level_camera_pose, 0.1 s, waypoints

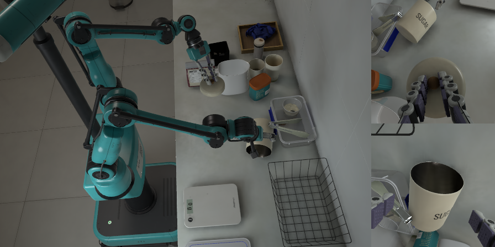R 143 1222 771, 24 89 38, -96 17 21, 116. L -25 1129 1030, 32 82 -47, -83 0 -56, 19. Camera 1345, -10 81 58, 99 12 0
R536806443524589538404517521116 L494782508532582453417500444019

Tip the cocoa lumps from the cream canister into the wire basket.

R540820449524589538404517522116 L494782508532582452417500444000
